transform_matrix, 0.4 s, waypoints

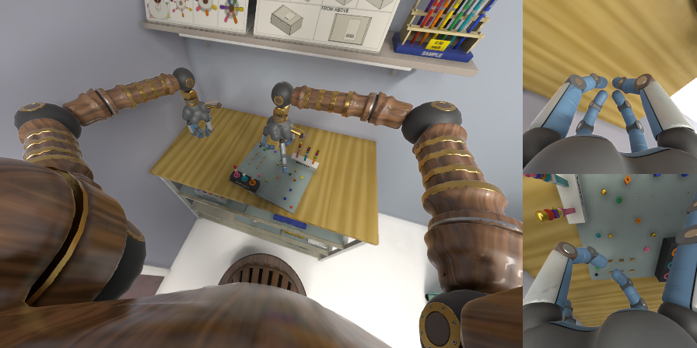R 671 51 975, 0 0 -100, -37 93 0, 19, tips 0 -19 163, 146 0 158, 0 19 163, -146 0 157. L 715 444 962, 0 0 -100, -32 -95 0, 19, tips 0 20 179, 20 0 179, 0 -19 179, -19 0 179. Base. Camera 107 16 1620, 53 10 -84, 19 -98 0
right matrix: -0.928 -0.371 0.003 0.671 -0.371 0.928 -0.001 0.051 -0.002 -0.002 -1.000 0.975; gripper: 0.019; thumb: 0.000 -0.019 0.163; index: 0.146 0.000 0.158; middle: 0.000 0.019 0.163; ring: -0.146 0.000 0.157
left matrix: 0.949 -0.316 -0.001 0.715 -0.316 -0.949 -0.003 0.444 0.000 0.003 -1.000 0.962; gripper: 0.019; thumb: 0.000 0.020 0.179; index: 0.020 0.000 0.179; middle: 0.000 -0.019 0.179; ring: -0.019 0.000 0.179
base: 0.000 0.000 0.000

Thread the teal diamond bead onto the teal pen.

right matrix: -0.995 0.100 -0.001 0.689 0.100 0.995 -0.002 0.026 0.001 -0.002 -1.000 0.923; index: 0.146 0.000 0.157
left matrix: 0.948 -0.317 0.004 0.715 -0.317 -0.948 -0.011 0.445 0.007 0.009 -1.000 0.961; ring: -0.020 0.000 0.179
base: 0.000 0.001 0.000
